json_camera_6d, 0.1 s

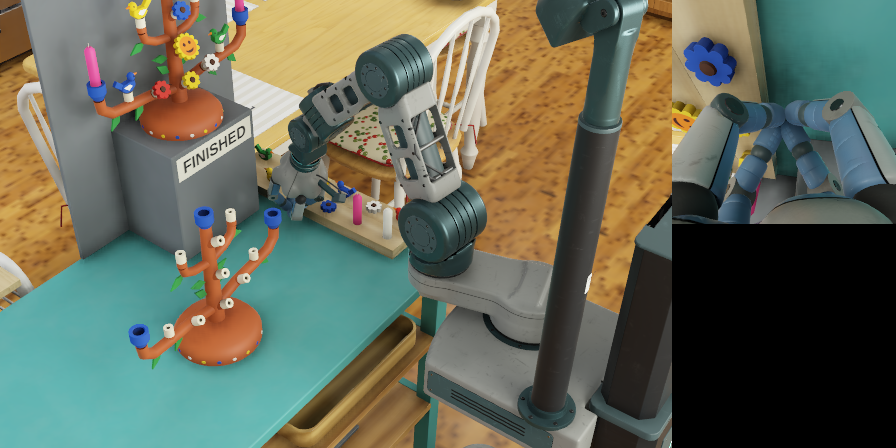R -91 -40 1983, -19 52 84, -98 -2 -20, 1, tips 0 -11 156, 14 0 157, 0 8 157, -14 0 157. Base. Camera 2072, -1 -79 -62
{"arm": {"position": [-0.091, -0.040, 1.983], "rotation": [0.087, 0.855, -0.511, -0.979, -0.023, -0.203], "gripper": 0.001, "thumb": [0.000, -0.011, 0.156], "index": [0.014, 0.000, 0.157], "middle": [0.000, 0.008, 0.157], "ring": [-0.014, 0.000, 0.157]}, "base": [0.000, 0.000, 0.000]}

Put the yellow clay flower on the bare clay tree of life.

{"arm": {"position": [-0.096, -0.053, 1.961], "rotation": [0.088, 0.851, -0.518, -0.980, -0.020, -0.200], "gripper": 0.041, "thumb": [0.000, -0.031, 0.157], "index": [0.032, 0.000, 0.158], "middle": [0.000, 0.030, 0.157], "ring": [-0.032, 0.000, 0.158]}, "base": [0.000, 0.000, 0.000]}
